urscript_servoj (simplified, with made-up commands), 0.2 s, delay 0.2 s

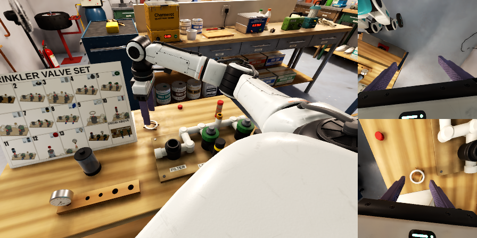R joints 70 50 -61 78 74 -100 -12, 534 -369 66, 0 0 -100, -58 81 0, 76. L joints 2 123 19 95 126 -105 15, 345 440 339, 0 0 -100, 0 100 0, 128. Torso joints 373. Base. Head -50 42. Camera 124 -64 489, 48 -57 -67, -77 -64 0
right: servoj([1.2245, 0.8733, -1.0569, 1.3592, 1.3002, -1.7516, -0.2174])
right: rq_move(104)
left: servoj([0.0309, 2.1406, 0.3299, 1.6627, 2.1937, -1.8243, 0.2635])
left: rq_move(0)
set_torso([0.373])
set_base([0.000, 0.000, 0.0000])
set_head([-0.8735, 0.7315])

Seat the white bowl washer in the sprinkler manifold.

right: servoj([1.1400, 0.8644, -1.0710, 1.3364, 1.2646, -1.6553, -0.2325])
left: servoj([0.0318, 2.1398, 0.3296, 1.6630, 2.1932, -1.8246, 0.2634])
set_base([0.000, 0.000, 0.0001])
set_head([-0.8716, 0.7316])
